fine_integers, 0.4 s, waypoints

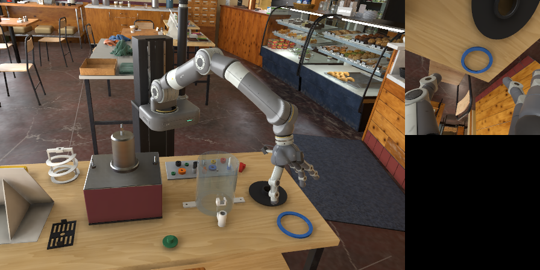R 847 128 146, 33 5 -94, -12 99 1, 140, tips 0 -82 176, 30 124 157, 0 81 178, -30 124 157. Base. Camera 1379 -602 787, -74 48 -47, 51 86 6
84651,12800,14634,-1675,27991,400,13966,0,-8245,17590,3034,12441,15714,0,8051,17774,-3034,12446,15672,0,0,0

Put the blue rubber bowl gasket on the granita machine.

88561,15340,5438,-2561,27505,506,13947,0,-8185,17601,3034,12470,15687,0,8049,17779,-3034,12399,15719,-3,1,-1
